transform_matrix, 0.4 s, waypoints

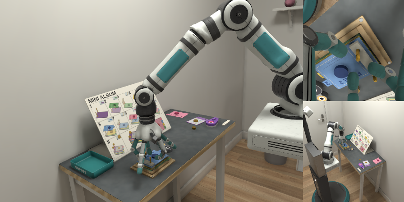R 481 354 859, -4 0 -100, 100 -7 -4, 40, tips 0 -27 132, 105 -34 136, 18 23 132, -17 22 132, -106 -34 136. Base. Camera -28 1002 1339, 58 -76 -29, -81 -58 -7
matrix: 0.071 0.997 -0.044 0.481 0.998 -0.070 0.003 0.354 0.000 -0.044 -0.999 0.859; gripper: 0.040; thumb: 0.000 -0.027 0.132; index: 0.105 -0.034 0.136; middle: 0.018 0.023 0.132; ring: -0.017 0.022 0.132; little: -0.106 -0.034 0.136
base: 0.000 0.000 0.000

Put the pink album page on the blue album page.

matrix: -0.098 0.988 0.120 0.507 0.993 0.089 0.074 0.215 0.063 0.126 -0.990 0.885; gripper: 0.042; thumb: 0.000 -0.028 0.132; index: 0.113 -0.037 0.129; middle: 0.017 0.023 0.133; ring: -0.017 0.024 0.133; little: -0.114 -0.037 0.128
